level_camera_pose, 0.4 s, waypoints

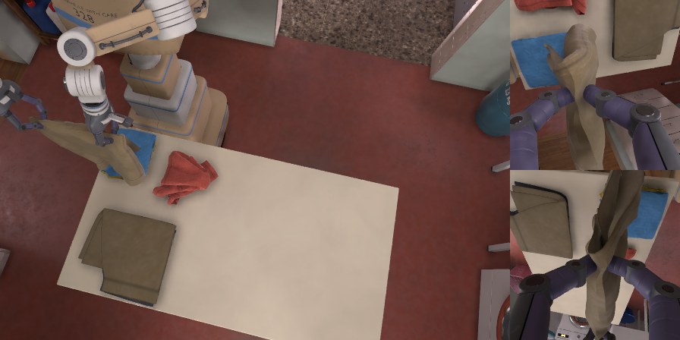R -597 895 387, 26 94 -23, 24 17 96, 4, tips 0 -4 144, 0 17 144. L -396 894 338, -14 96 -23, -23 -26 -94, 2, tips 0 -4 143, 0 -23 145. Base. Camera 1263, 0 96 27, 100 0 0
R351724347526594477524517596004t500500500i500500500 L401724334486596477477474406002t500500500i500500500 B500500500

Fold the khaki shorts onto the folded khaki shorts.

R351724347526594477523517596000t500525484i500463479 L401723335485596477477474406000t500477483i500539480 B500432500
